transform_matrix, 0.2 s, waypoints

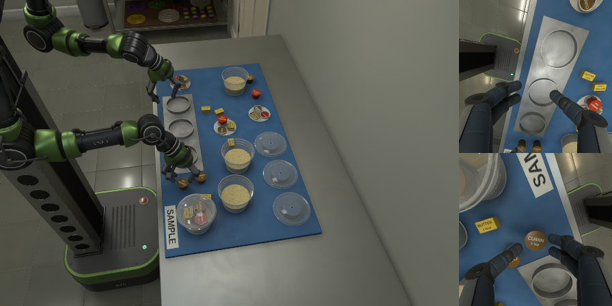R 392 -207 66, 0 -1 -100, -94 34 0, 40, tips 0 -29 145, 12 28 147, -12 28 147. L 363 117 148, 0 0 -100, 98 18 0, 45, tips 0 31 145, 12 -30 146, -12 -31 147. Base. Camera 425 -848 985, 12 61 -78, 98 -17 2
right matrix: -0.343 -0.939 -0.004 0.392 -0.939 0.343 -0.006 -0.207 0.007 0.001 -1.000 0.066; gripper: 0.040; thumb: 0.000 -0.029 0.145; index: 0.012 0.028 0.147; middle: -0.012 0.028 0.147
left matrix: -0.180 0.984 -0.003 0.363 0.984 0.180 -0.005 0.117 -0.004 -0.003 -1.000 0.148; gripper: 0.045; thumb: 0.000 0.031 0.145; index: 0.012 -0.030 0.146; middle: -0.012 -0.031 0.147
base: 0.000 0.000 0.000

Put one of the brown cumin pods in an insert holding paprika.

right matrix: -0.343 -0.939 -0.003 0.393 -0.939 0.343 -0.006 -0.207 0.006 0.001 -1.000 0.060; gripper: 0.042; thumb: 0.000 -0.031 0.145; index: 0.012 0.030 0.147; middle: -0.012 0.030 0.147
left matrix: -0.180 0.984 -0.003 0.363 0.984 0.180 -0.005 0.117 -0.004 -0.004 -1.000 0.148; gripper: 0.044; thumb: 0.000 0.032 0.145
